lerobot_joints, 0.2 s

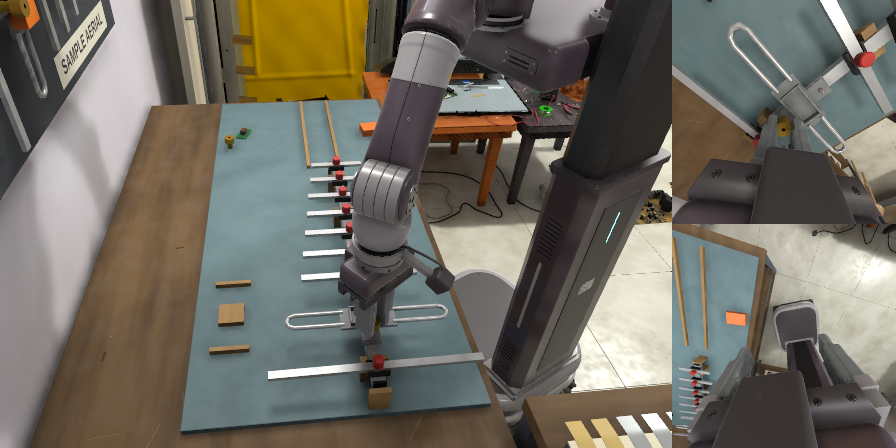R joints -42 37 1 113 0 29 42, 343 68 260, 0 0 -100, 0 -100 0, 94. L joints 123 73 14 48 0 44 -111, -224 632 93, 0 0 -100, 20 -98 0, 20. Torso joints 830. Base. Camera -612 948 667, 65 -42 -63, -53 -85 2
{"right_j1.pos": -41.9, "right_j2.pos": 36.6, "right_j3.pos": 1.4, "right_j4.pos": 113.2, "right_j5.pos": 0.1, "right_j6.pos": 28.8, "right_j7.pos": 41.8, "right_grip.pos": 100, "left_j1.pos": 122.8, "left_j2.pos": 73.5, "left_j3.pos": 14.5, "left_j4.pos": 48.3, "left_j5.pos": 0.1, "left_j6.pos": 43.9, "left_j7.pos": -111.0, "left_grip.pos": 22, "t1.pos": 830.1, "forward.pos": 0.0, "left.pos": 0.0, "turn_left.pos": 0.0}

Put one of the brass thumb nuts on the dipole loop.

{"right_j1.pos": -41.9, "right_j2.pos": 36.6, "right_j3.pos": 1.4, "right_j4.pos": 113.2, "right_j5.pos": 0.1, "right_j6.pos": 28.8, "right_j7.pos": 41.8, "right_grip.pos": 100, "left_j1.pos": 122.7, "left_j2.pos": 73.7, "left_j3.pos": 14.4, "left_j4.pos": 48.1, "left_j5.pos": -0.1, "left_j6.pos": 44.0, "left_j7.pos": -141.2, "left_grip.pos": 0, "t1.pos": 830.0, "forward.pos": -0.1, "left.pos": 0.0, "turn_left.pos": 0.0}
